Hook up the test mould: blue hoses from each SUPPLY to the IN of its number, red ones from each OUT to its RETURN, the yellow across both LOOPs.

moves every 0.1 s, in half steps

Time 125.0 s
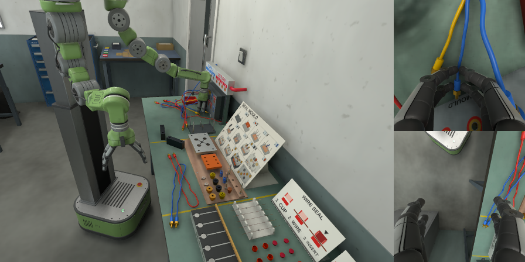C531 R444646419500600500593500536126t518426647i518574647m482574647r482426647e394601475 L525689625499600502526499596000t518506648i518490648m482482647r482510647e456601604

Lt500475485i500532480m500531484r500470483
Lt500468479i500542470m500541475r500462473
L492512499m500539476
L490498493r500464474
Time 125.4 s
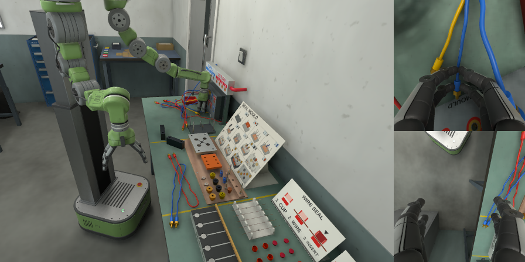C531 R444646419500600500593500536126t518426647i518574647m482574647r482426647e394601475 L525689625499600502526499596000t518504647i518490647m482485646r482507646e456601604

L489480489500500500500t500470479
L493466488
L493464488502500498500t500472482i500539474m500535479r500467478
L495478492t500473483i500537476m500534481r500468480
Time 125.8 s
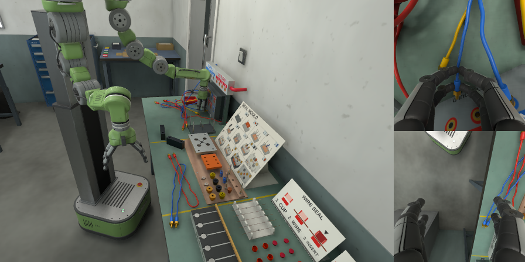C531 R445646420500600500593500536126t518426647i518574647m482574647r482426647e394601475 L523684622499600502526498596000t518504647i518490647m482485646r482507645e451603602

Lt500479488i500529484m500526488r500476487
L500498500t500484492i500523489m500519492r500483492
hold
hold
